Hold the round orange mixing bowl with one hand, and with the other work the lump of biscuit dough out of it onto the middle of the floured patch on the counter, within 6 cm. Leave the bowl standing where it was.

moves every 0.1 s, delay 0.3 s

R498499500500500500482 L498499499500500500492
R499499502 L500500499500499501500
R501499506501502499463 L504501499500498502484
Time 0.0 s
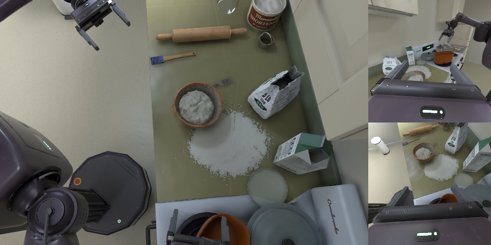C572 R511669246510573568599500486110e434638173 L448660373566507425425509434110e332670389

R503498513501504499500 L509502499499495505500
R505498521502505500460 L514504498499492508476
R507497528503506499460 L519506498499490510500
R509496532503508498460 L523507498498488512492
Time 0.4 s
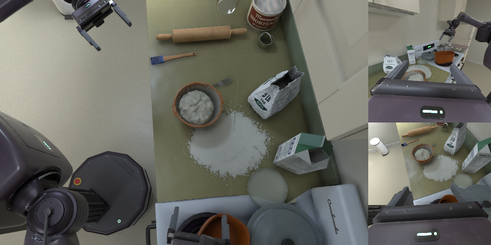C572 R511669248512573568599500483102e435639173 L449661372568509427426506433104e332671389

R510495535503509498470 L525507497498486513500
R509496536503509499467 L525507498498486513492
R509496535504509499500e526507503 L523507498498487513500
R510495535504509498477e528505505 L523507498499487513492
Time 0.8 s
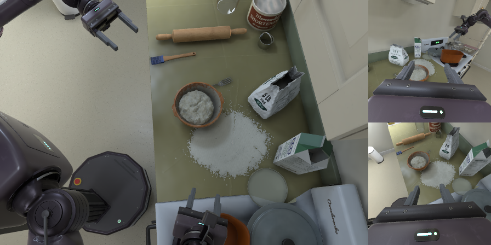C572 R515668261520570569596499473045e440643173 L459664372577519439439493421078e335672389

R509496534503509498500e530501507 L523508497499486513500
R509496534503509499500 L523508497498486513492
R508496532504508499500 L523507498498487513500
R507496528503507498500 L522507498498487513492
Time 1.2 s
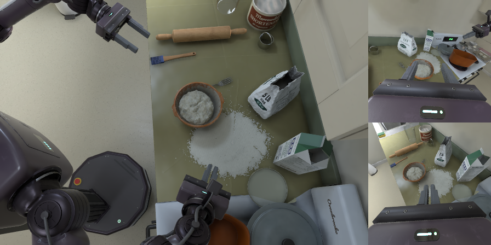C572 R520666277531566569592499460000e451646175 L470667371582534454459480411062e343672390

R504497521502505498500 L522507497499487513500
R502497514501503499500 L521508497499487513492
R500498507501502500500 L521507497498486513500
L521507497498486513496
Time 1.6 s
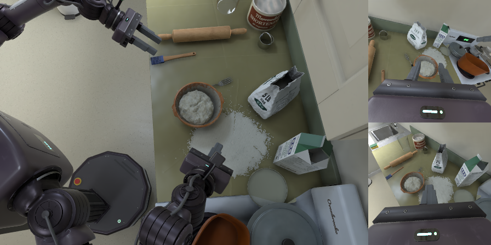C572 R524665291540562567586500450000e464644180 L482671370581550470483471406046e355668391

L520507497499487513500
L519506498499488512500
L516505498499490510500
L512504498499492508500
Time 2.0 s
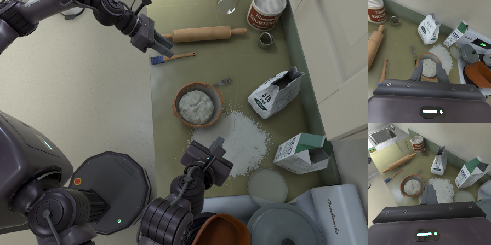C572 R525665294541562567585500447000e468644182 L492675369574565484509467406034e371661389

L506502499499494505500
L501501500
L499500500500499501500
Le502495499
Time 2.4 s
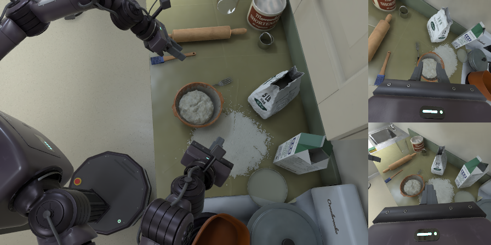C572 R525665294541562567585500447000e468644182 L499677368566575493527468409034e385653384

hold
hold
hold
hold
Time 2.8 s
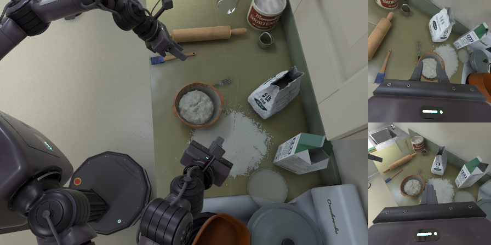C572 R525665294541562567585500448000e468644182 L500678368564576494529468410034e387651383

hold
R497498500 L496498500
hold
R497498500
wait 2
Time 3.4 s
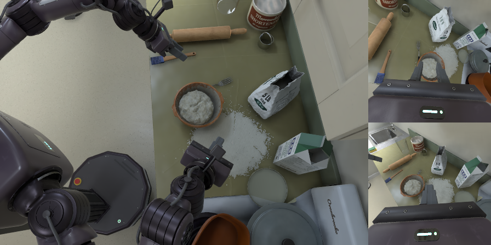C572 R525665294541562567585500447000e468644182 L500678368564576494529468410034e387650383

hold
R498502499e503504502 L498502499e502503499
R498507499e503510502 L498507499e502507499
R498512500e503514502 L498513500e501513499
R499517500e501514501 L498517500e500517500
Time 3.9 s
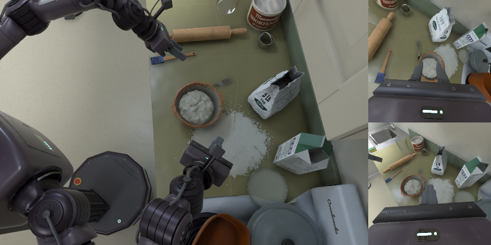C572 R525664294541562567585500447000e468644182 L499678368564576494529468410034e387650383

R499522500e500517500 L498522500e500521500
R498524500e501522501 L498524500e501523499
R498521500e502522501 L499522500e501522499
R498519499e502520501 L499519500e502521499
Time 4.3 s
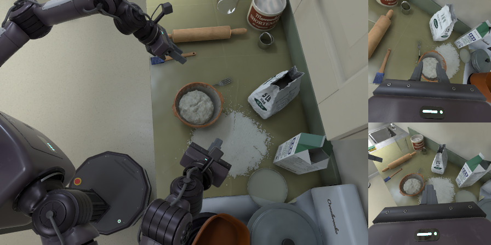C572 R525670294541562567585500448000e468649182 L499683368564576494529468410034e386656383

R498520499e502520501 L498520499e502521499
R498521500e503521501 L498521499e501522499
R499517500e503518502 L498517500e501518499
R499515500e503516501 L498515500e502516499
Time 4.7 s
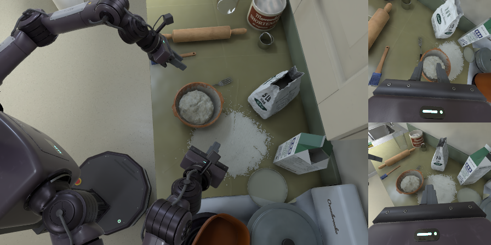C572 R525681294541562567585500448000e467659181 L500694368565576494529468410034e386666383

R498517499e502518501 L498518500e500519500
R498518500e502519501 L498518500e501519499
R498518500e503520502 L498518500e501519499
R498517500e503518501 L498516499e502517499
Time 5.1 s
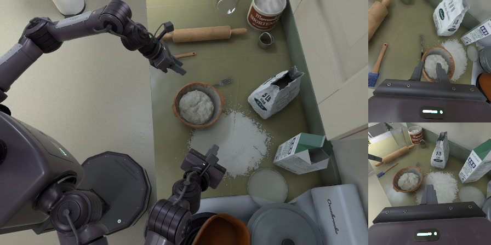C572 R525689294541562567585500448000e467667181 L499703368564576494529468410034e386675383

R498517500e502517501 L499518499e502518499
R498519499e502520501 L498520500e502520499
R499520499e502521501 L498519500e501521499
R499516500e503518501 L498516500e501518499
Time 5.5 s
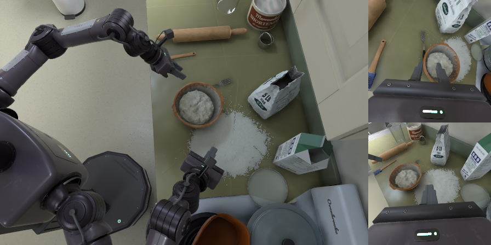C572 R525698294541562567585500448000e467676181 L499711368564576494529468410034e386683383

R498514500e503515501 L499515499e501515500
R498514500e503517502 L499515500e502516499
R498512500e505519503 L498512500e502516499
R499507500e505513502 L498506500e502510499
